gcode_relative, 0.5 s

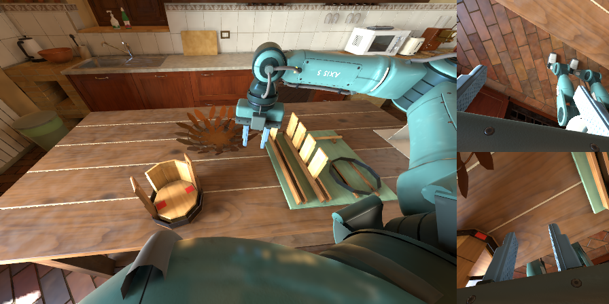R 394 -221 215, 1 1 -100, -53 -84 -1, 40. L 341 430 379, 0 0 -100, 1 -100 0, 110. Base. Head -21 45. Camera 105 -29 509, 66 -26 -70, -36 -93 0

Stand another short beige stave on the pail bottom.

T1 G91 G1 X-32.8 Y-134.7 Z-14.1 A-0.1 B0.2 C12.5 S40.2
